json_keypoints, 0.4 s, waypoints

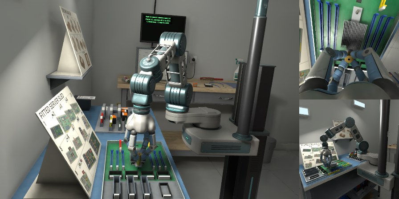R 425 355 67, -1 0 -100, -83 56 1, 19, tips 0 -19 157, 19 0 157, 0 18 157, -19 0 157. Base. Camera 513 1277 486, -12 -97 -22, -99 11 7
{"arm": {"points": [425.7, 355.0, 187.0, 440.6, 344.0, 66.9, 408.7, 365.7, 67.2], "thumb": [0.0, -19.2, 156.8], "index": [18.7, 0.0, 156.9], "middle": [0.0, 18.4, 157.0], "ring": [-19.0, 0.0, 156.9]}, "base": [0.0, 0.0, 0.000]}

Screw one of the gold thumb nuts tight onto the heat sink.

{"arm": {"points": [425.3, 355.3, 187.4, 424.8, 342.7, 67.5, 423.8, 366.3, 67.4], "thumb": [0.0, -6.6, 150.4], "index": [-0.4, 0.0, 146.3], "middle": [0.0, 0.2, 146.7], "ring": [-0.4, 0.0, 146.7]}, "base": [0.2, 0.0, -0.001]}
